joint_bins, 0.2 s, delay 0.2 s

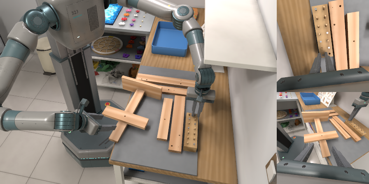R joints 33 60 -41 111 103 -67 122, 503 -234 933, 0 71 -70, 100 0 -1, 80. L joints 86 15 -113 56 -79 68 -19, 758 146 864, 0 0 -100, -85 -52 0, 17. Torso joints 772. Base. Camera 1085 -628 1818, -49 51 -71, 73 68 -1

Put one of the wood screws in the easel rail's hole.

128 128 128 128 128 128 128 159 128 128 128 127 128 129 127 0 128 128 128 128
